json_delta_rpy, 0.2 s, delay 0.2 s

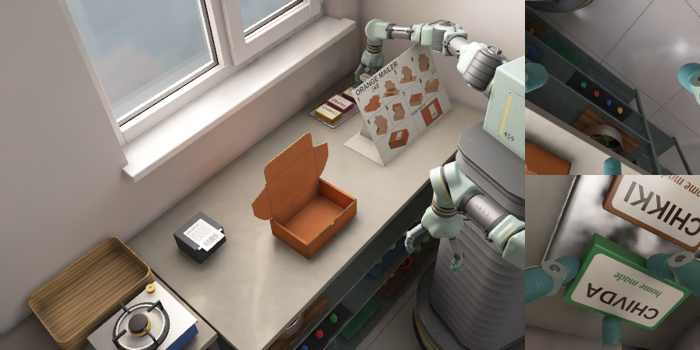R 21 -814 57, 2 -8 -100, 23 -97 8, 61, tips 0 -37 146, 34 19 146, -34 19 146. L 415 84 223, 0 0 -100, -1 100 0, 113, tips 0 65 147, 56 -32 146, -56 -32 146. Base. Camera 1010 659 1291, -21 -68 -70, -90 41 -13

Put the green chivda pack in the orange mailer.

{"right": {"position": {"x": 35.9, "y": 14.5, "z": 28.2}, "rotation": {"roll": 1.5, "pitch": 0.8, "yaw": -0.1}, "grip": 0.33}, "left": {"grip": 0.80}}
